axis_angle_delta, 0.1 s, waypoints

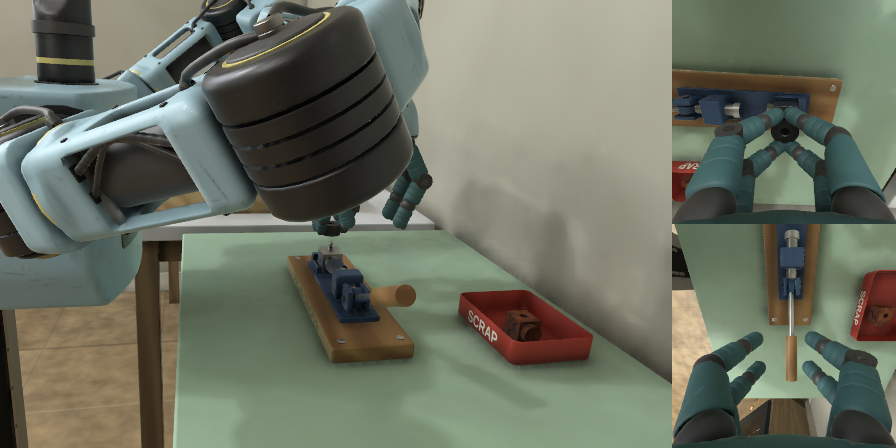R 380 -163 1035, 0 0 -100, 100 0 0, 43, tips 19 -29 131, 19 30 131, -19 29 131, -19 -29 131. L 393 48 961, 0 0 -100, -4 100 0, 0, tips 20 7 130, 19 -8 130, -19 -3 130, -19 5 130. Base. Camera 192 -729 1186, 25 93 -27, 97 -24 6

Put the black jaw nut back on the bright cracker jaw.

right position: 0.0 0.2 0.0; rotation: -0.12 -0.99 0.00 0.6; gripper: 4.3; thumb: 0.0 0.0 0.0; index: 0.0 0.0 0.0; middle: 0.0 0.0 0.0; ring: 0.0 0.0 0.0
left position: 0.0 0.2 0.0; rotation: -0.14 -0.99 -0.05 0.3; thumb: -0.1 -0.7 -0.3; index: 0.0 1.2 -0.6; middle: 0.0 1.1 -0.6; ring: 0.0 -1.2 -0.6
base: 0.0 0.0 0.0
